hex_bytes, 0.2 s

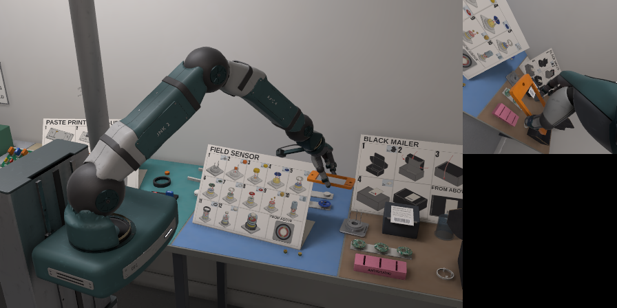R 288 695 1279, 37 92 -16, 43 -2 90, 34, tips 15 13 124, 15 80 125, 6 45 63. Base. Camera 1835, 0 43 90, 100 1 0

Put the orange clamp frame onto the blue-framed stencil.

800800800800800800CCD8008008008008008008008008007DA8007FE
